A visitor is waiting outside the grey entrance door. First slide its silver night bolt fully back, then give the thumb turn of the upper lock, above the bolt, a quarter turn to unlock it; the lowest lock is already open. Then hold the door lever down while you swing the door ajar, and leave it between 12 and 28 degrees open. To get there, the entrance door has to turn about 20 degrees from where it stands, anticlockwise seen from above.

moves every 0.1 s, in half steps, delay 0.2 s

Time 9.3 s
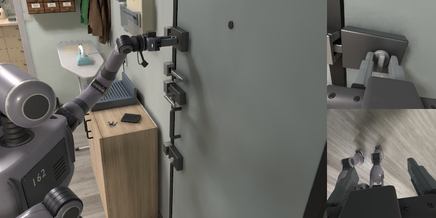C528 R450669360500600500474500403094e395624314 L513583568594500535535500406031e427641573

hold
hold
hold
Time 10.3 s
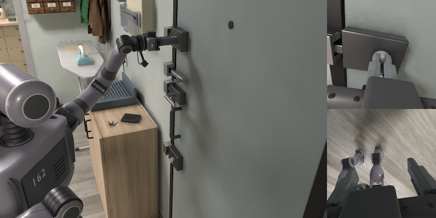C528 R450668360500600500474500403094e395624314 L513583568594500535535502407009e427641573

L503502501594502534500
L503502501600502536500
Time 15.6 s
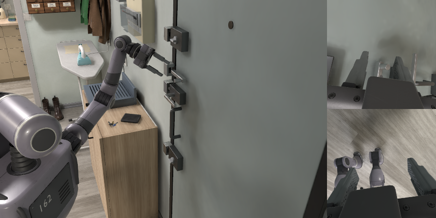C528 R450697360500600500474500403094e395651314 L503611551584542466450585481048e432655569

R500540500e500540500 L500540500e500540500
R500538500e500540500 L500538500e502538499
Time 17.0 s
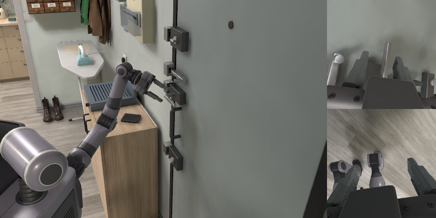C528 R450728360500600500474500403094e395681314 L503642551584542466451585481048e432686569

R500520500e499526503 L500520500e503522496
R500510500e500514500 L500510500e501512497
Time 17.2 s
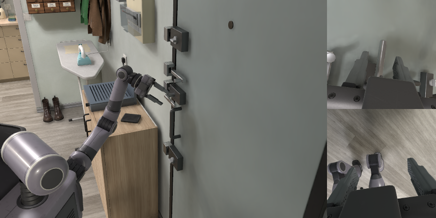C528 R450732360500600500474500403094e395686314 L503645551584542466450585481048e432690569

hold
hold
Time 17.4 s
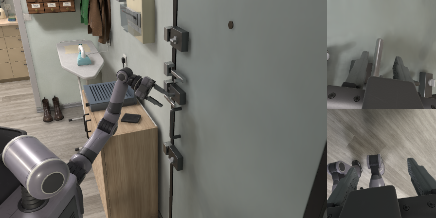C528 R450733360500600500474500403094e395689314 L503647551584542466451585481048e433692568

hold
hold
hold
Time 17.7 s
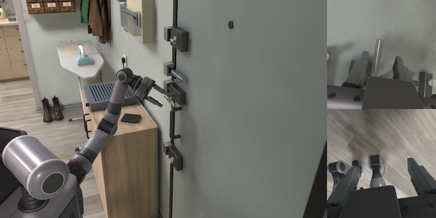C528 R450733360500600500474500403094e395689314 L503647551584542466451585481048e433692568

L514506493
L533510485
L550514479
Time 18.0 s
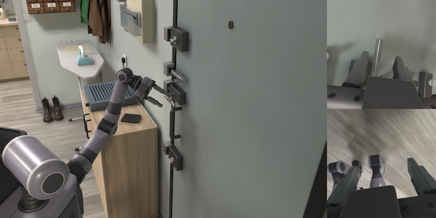C528 R450733360500600500474500403094e395689314 L503647551584541466451585481048e433693568

L558518477
L554522479
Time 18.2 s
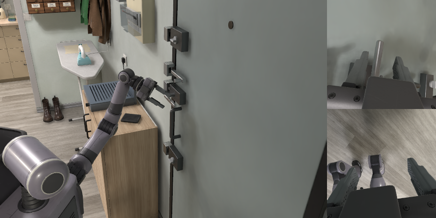C528 R450733360500600500474500403094e395689314 L508649549584542466450585481048e434692567

L543520482
L529514487
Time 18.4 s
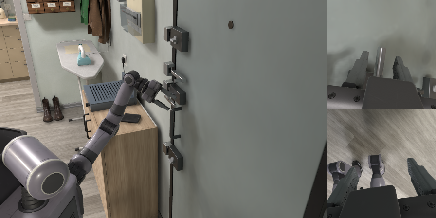C528 R450733360500600500474500403094e395689314 L513650547584542466450585482048e435692567

L520510490
hold
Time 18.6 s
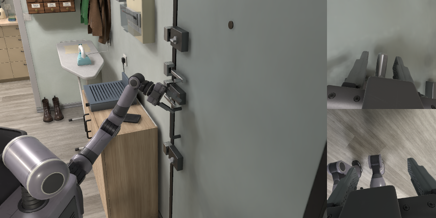C528 R450733360500600500474500403094e395689314 L518653545584542466450585481048e437693566

hold
L500500500
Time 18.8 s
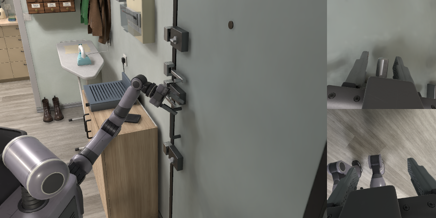C528 R450733360500600500474500403094e395689314 L520653544584542466450585481048e437693566

L500500500500500500460
L500500500500500500460
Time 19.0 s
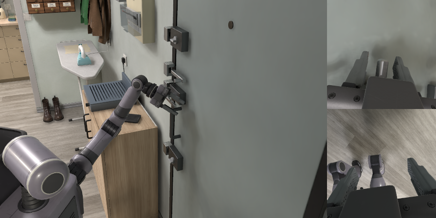C528 R450733360500600500474500403094e395689314 L520653544584542466450585481048e437693566

L500500500500500500460
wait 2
L500500500500500500474
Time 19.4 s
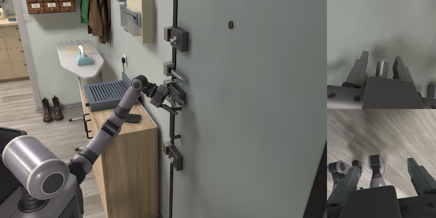C528 R450733360500600500474500403094e395689314 L520653544584542466450585481026e437693566

hold
hold
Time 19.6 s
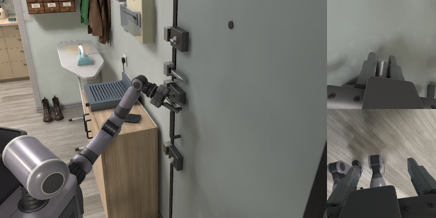C528 R450733360500600500474500403094e395689314 L520653544584541466451585481025e437693566

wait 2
L499516503516500505500
L497532508531502511500
L497542511540502516500
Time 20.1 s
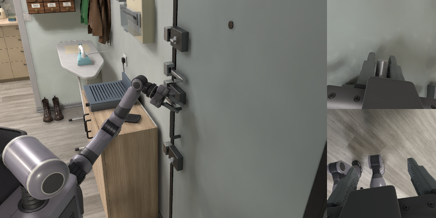C528 R450733360500600500474500403094e395689314 L520654544584542466451585482025e437693566

L496542513540502516500
L495540516540502516500
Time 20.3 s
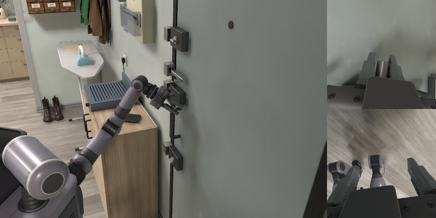C528 R450734360500600500474500403094e395689314 L520658545582551474446584495025e438692565

L494540519541502517500
L491538522541502517500
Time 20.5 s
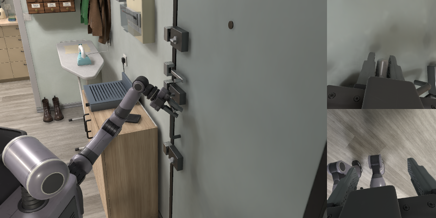C528 R450734360500600500474500403094e395689314 L519662547579558481442581506025e438692565

L491536522541502517500e498490496
L491534525541500517500
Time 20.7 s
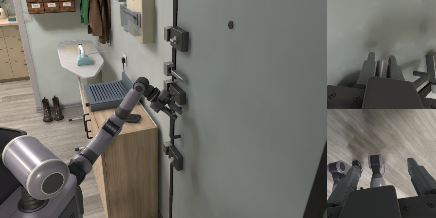C528 R450734360500600500474500403094e395689314 L519666549576564490438576517026e439691565

L489530526538500516500
L489520517524500512500
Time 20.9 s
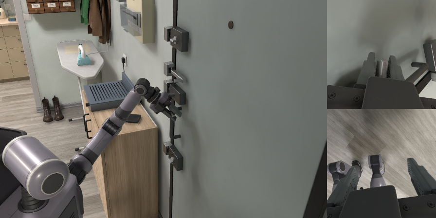C528 R450734360500600500474500403094e395689314 L518669551573569499434570527026e438690564

L488512506511498508500
L486506498
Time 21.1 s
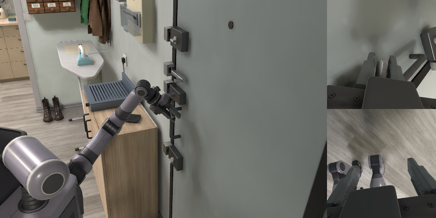C528 R450734360500600500474500403094e395689314 L517671553571570505432566533026e438690564

L485504497
L481504494
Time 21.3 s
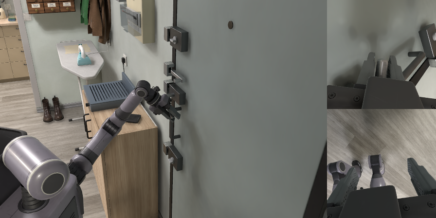C528 R450734360500600500474500403094e395689314 L516671553570571507431565533026e438690564

L476504492504498503500
L469504489
